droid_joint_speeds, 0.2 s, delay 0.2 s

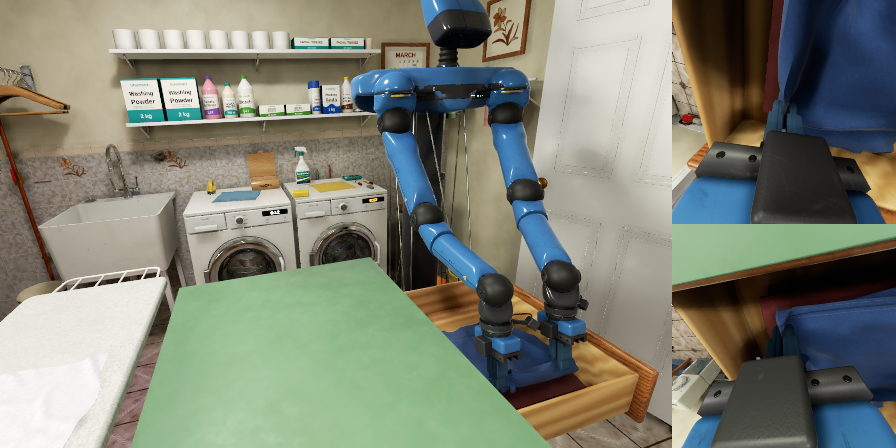R joints -2 36 47 0 -72 88, 678 -188 77, 19 1 -98, -98 -7 -19, 5. L joints -22 48 25 -5 -63 -62, 666 -3 77, 19 1 -98, -98 -6 -19, 8. Torso joints 640. Base. Camera 1223 -672 697, -93 19 -32, 22 98 -4

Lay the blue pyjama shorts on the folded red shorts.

[0.04, -0.12, 0.25, 0.01, 0.02, -0.08, 1.00, -0.07, -0.20, 0.43, -0.11, -0.09, 0.12, 0.94, 0.000, 0.000, 0.000, 0.00]
